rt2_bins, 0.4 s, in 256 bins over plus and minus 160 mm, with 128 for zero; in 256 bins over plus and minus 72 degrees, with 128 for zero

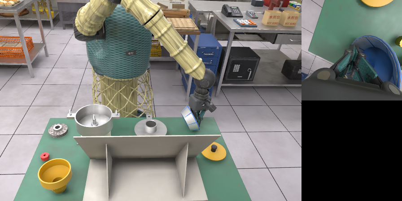R 697 174 29, 0 -1 -100, 0 -100 1, 0. Camera 1412 -339 728, -76 30 -57, 34 94 5

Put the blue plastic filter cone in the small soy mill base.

0 127 121 138 128 128 128 255
